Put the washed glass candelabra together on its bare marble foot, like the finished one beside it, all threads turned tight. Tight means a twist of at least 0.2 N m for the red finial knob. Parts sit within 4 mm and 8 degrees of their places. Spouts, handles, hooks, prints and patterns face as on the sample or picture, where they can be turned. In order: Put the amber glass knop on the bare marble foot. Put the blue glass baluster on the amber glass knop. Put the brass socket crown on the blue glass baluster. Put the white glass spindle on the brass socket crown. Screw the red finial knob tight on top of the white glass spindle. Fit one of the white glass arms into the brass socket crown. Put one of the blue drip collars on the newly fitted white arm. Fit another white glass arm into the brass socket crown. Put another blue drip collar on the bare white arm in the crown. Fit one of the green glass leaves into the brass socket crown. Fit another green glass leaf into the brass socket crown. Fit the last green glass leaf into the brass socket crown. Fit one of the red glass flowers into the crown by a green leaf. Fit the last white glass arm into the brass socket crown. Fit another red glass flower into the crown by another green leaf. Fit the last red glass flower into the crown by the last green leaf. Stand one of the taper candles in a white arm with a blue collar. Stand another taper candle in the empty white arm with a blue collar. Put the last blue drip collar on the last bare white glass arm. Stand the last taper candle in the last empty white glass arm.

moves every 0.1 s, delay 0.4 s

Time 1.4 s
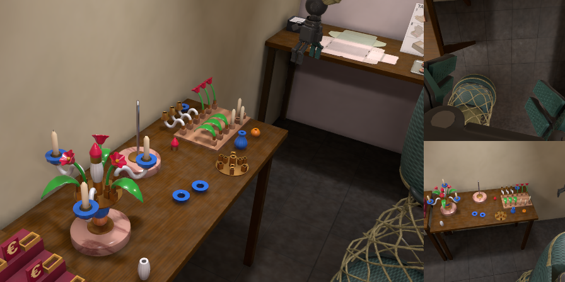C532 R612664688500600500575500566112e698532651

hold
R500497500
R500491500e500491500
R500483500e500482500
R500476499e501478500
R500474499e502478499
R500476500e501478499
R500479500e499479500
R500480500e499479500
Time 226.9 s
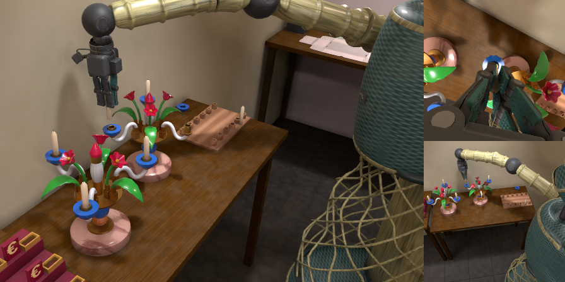C532 R435647536505600501535497594007e541581584

R503509498e499500504
R505518496501500500500e499502504
R504517497
R502512499
R501508500
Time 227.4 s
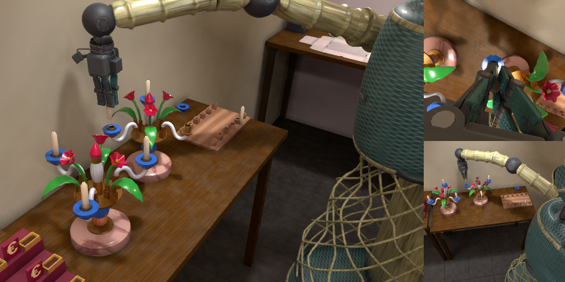C532 R435648536505600501535497594007e541580585

R501507500
R501506501
hold
hold
R501510501
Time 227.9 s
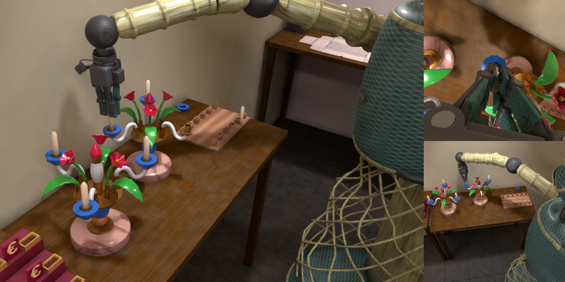C532 R436655535504600502535497594007e541580586

R502515501
R502518501
R502519502
R502518502
R502513501
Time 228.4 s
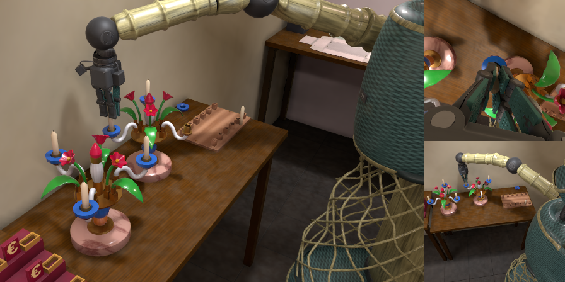C532 R436656535504600501535497594007e541581586

R502506501
R502501501
R502501501
hold
R501502501
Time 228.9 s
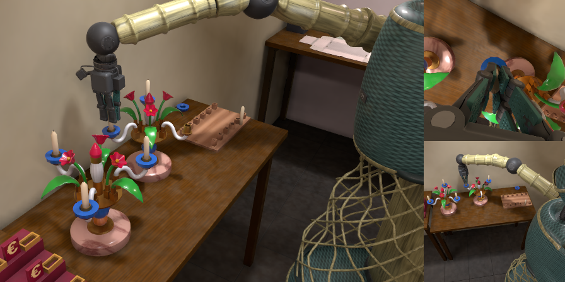C532 R436659535504600501535497594007e540582587

hold
hold
R501505501
R501507501500496499500
R501507501499478499500
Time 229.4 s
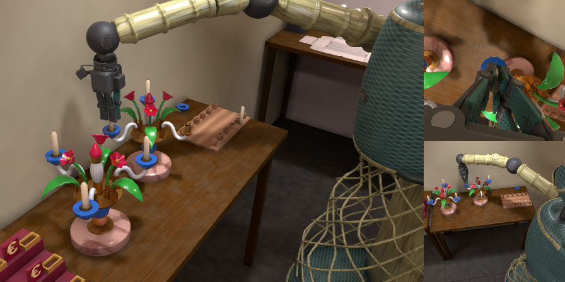C532 R436659536504600502535497594007e540581587

R502507501499458499500
R502507501498449499500
R501507501498448498500
R501507501498448498500e496511506
R501507501498447499500e496509508
R501506501498447499500e497508506
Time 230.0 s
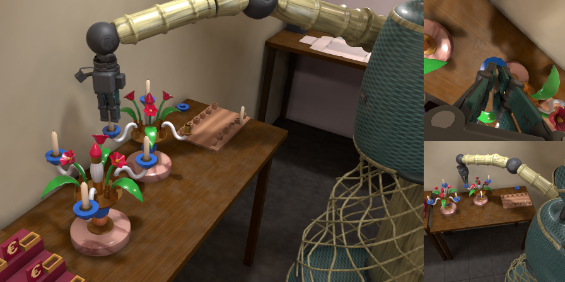C532 R436659535504600502504498600007e540582587

R501507502498447499500e497507505
R501504502499460499500e497505504
R501500501500482499500
R501499501
hold
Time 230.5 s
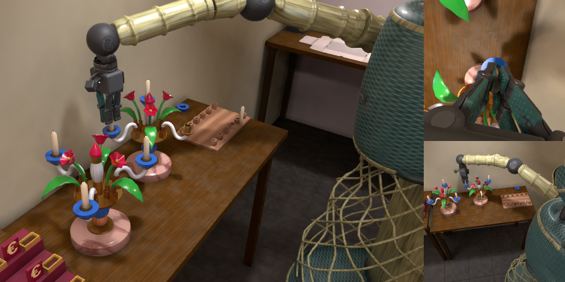C532 R436660535504600501419503559007e539585591

hold
R501500500500499499517
hold
hold
hold
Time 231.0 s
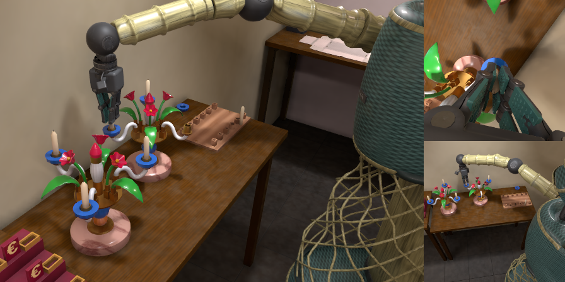C532 R436659536504600502404504527007e538585592

hold
hold
hold
hold
R500500499
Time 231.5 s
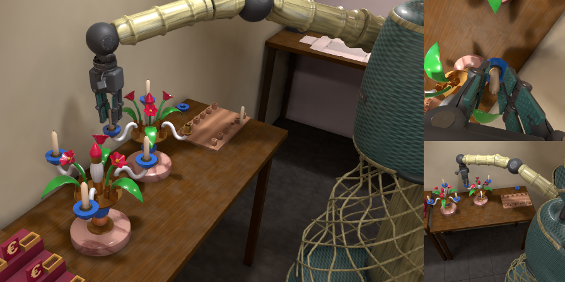C532 R437660536505600502404505526024e538586592

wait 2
R500498500500500500540
R499489500500500500540
R499479499500500500540
R499472499501500500524
R499470501501501500500
R502469509500505500500
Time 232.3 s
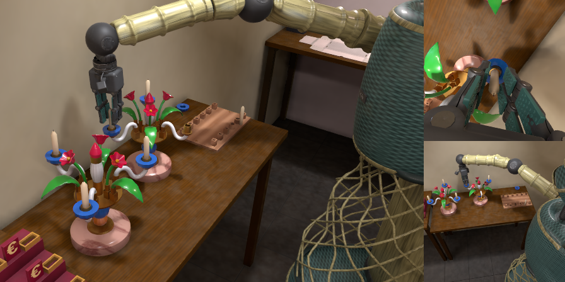C532 R437659536505600502404505526025e538586591

R505467518500509501500
R513470532500512501500
R519477541499514500500
R523485547499515500500e514457557
R525494548500515500500
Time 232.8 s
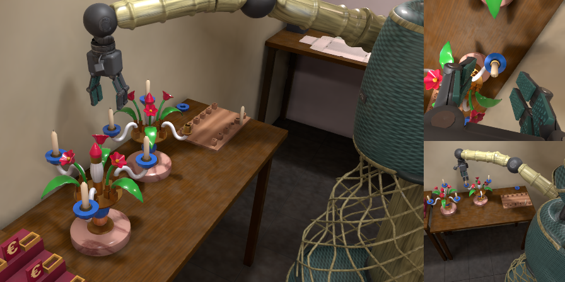C532 R436645536505600502405504529066e540580591

R526500549500515500500
R527505548500515499500
R527509546500515499500
R526512545500514500500
R526515546500515500500e519484538
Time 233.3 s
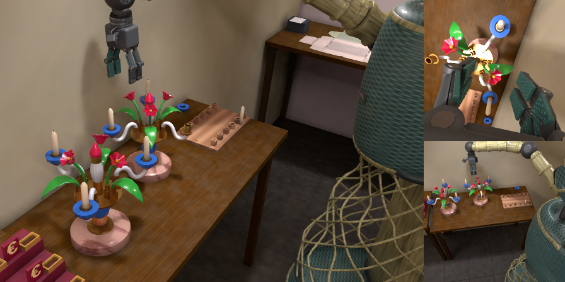C532 R445635559504600500415503553066e546556617

R526517545501515500500e518488536
R525520544501514500500
R524522542500514500500
R524524542500515499500
R524526542501515499500
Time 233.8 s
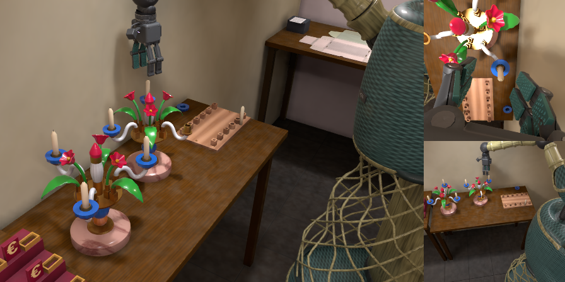C532 R459641585503600499434503575066e557543640

R522527542501514500500e512497523
R521528541501514500500e511500523
R520529541500515500500
R520531541501515500500
R518532539501515500500
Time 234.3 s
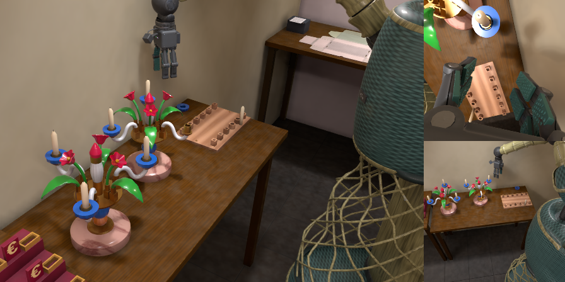C532 R472654610502600499458502591066e565538656

R517534539501515500500
R515535538501514500500e501509515
R514536538501514500500
R513537538501515501500
R512538536501515501500
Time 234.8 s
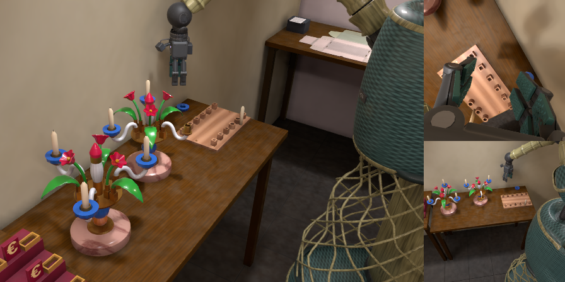C532 R482671633501600499485501599066e569539667

R509539534501514500500
R506540533501514500500e490523510
R504536525501512500500
R502528515500509500500
R501514506
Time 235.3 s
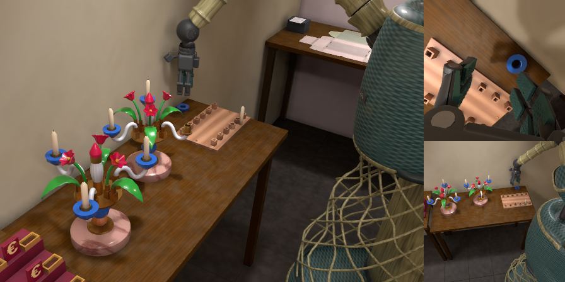C532 R489691654500600500513500599066e568545673

R500503501501501501500
R500498499
hold
hold
hold
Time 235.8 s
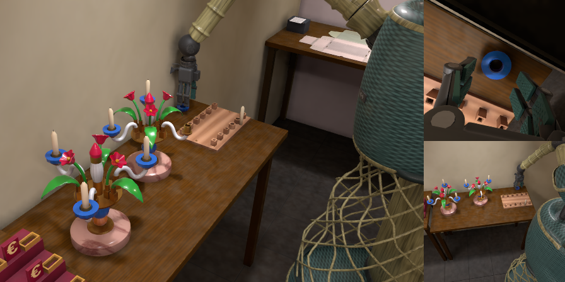C532 R490708666501600500531500595066e563556677

R501509498
R503518497499500500500
R502522498
R500519500
R500511500
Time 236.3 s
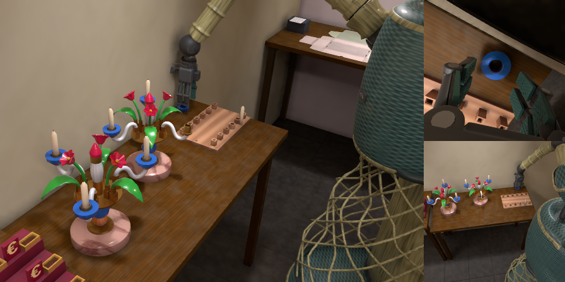C532 R490708666500600500531500595066e563555676

R501503499
hold
hold
R500499500500500500460
R500499500500500500460
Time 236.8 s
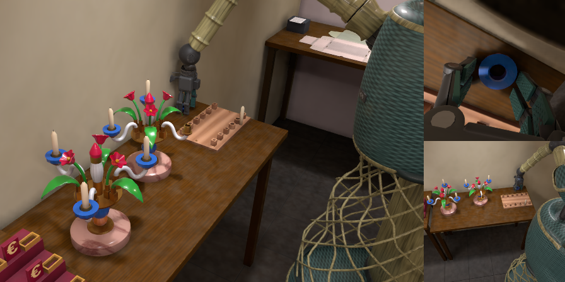C532 R491717665500600499531500595066e559561676

R500499499500500500460
R501500499500500500490
R500498499500500500490
R500489499500500500490
R500478497
